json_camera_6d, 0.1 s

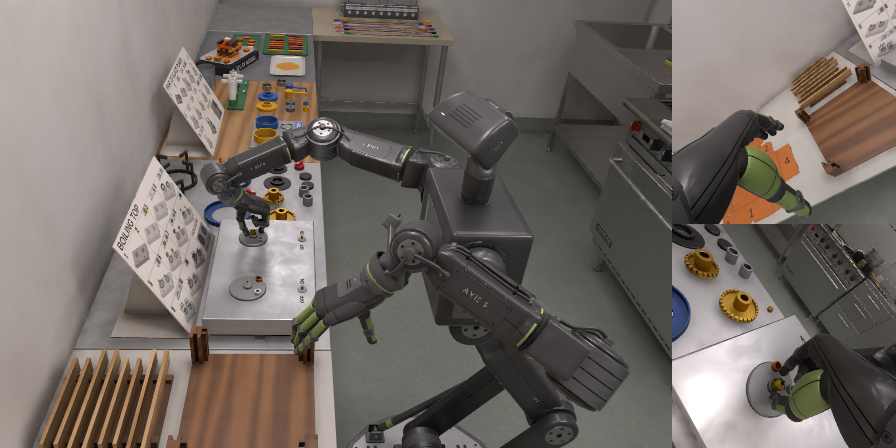R -226 17 1715, -5 83 55, 87 -24 44, 14, tips 15 26 124, 15 67 126, 7 43 71, -10 40 65, -22 40 58. L 0 184 1008, -5 83 55, 100 1 7, 96, tips 15 12 123, 21 -106 124, 4 -106 125, -13 -107 122, -28 -104 102. Base. Camera 1060, 5 -83 -55
{"right": {"position": [-0.226, 0.017, 1.715], "rotation": [-0.499, -0.497, 0.710, 0.865, -0.242, 0.439], "gripper": 0.014, "thumb": [0.015, 0.026, 0.124], "index": [0.015, 0.067, 0.126], "middle": [0.007, 0.043, 0.071], "ring": [-0.010, 0.040, 0.065], "little": [-0.022, 0.040, 0.058]}, "left": {"position": [0.000, 0.184, 1.008], "rotation": [-0.052, -0.553, 0.831, 0.997, 0.014, 0.072], "gripper": 0.096, "thumb": [0.015, 0.012, 0.123], "index": [0.021, -0.106, 0.124], "middle": [0.004, -0.106, 0.125], "ring": [-0.013, -0.107, 0.122], "little": [-0.028, -0.104, 0.102]}, "base": [0.000, 0.000, 0.000]}

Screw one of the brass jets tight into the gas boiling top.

{"right": {"position": [-0.226, 0.015, 1.716], "rotation": [-0.807, -0.355, 0.471, 0.588, -0.424, 0.688], "gripper": 0.014, "thumb": [0.015, 0.026, 0.124], "index": [0.015, 0.067, 0.125], "middle": [0.006, 0.043, 0.073], "ring": [-0.010, 0.040, 0.066], "little": [-0.022, 0.040, 0.058]}, "left": {"position": [0.001, 0.185, 1.007], "rotation": [-0.052, -0.553, 0.832, 0.997, 0.016, 0.072], "gripper": 0.096, "thumb": [0.015, 0.012, 0.123], "index": [0.021, -0.106, 0.124], "middle": [0.004, -0.106, 0.125], "ring": [-0.013, -0.107, 0.122], "little": [-0.028, -0.104, 0.102]}, "base": [0.000, 0.000, 0.000]}
